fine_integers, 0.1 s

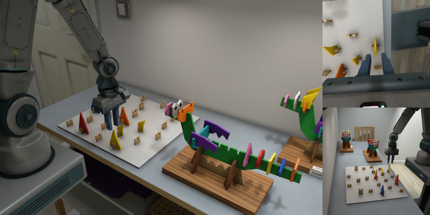R 356 -73 117, -1 -1 -100, -100 6 1, 24. Base. Camera -261 -702 653, 73 49 -48, 55 -83 -2
35565,-7338,11726,21456,-22800,5,2396,0,0,0

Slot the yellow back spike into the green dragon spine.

35567,-7333,11619,21487,-22786,3,2396,-6,0,-1
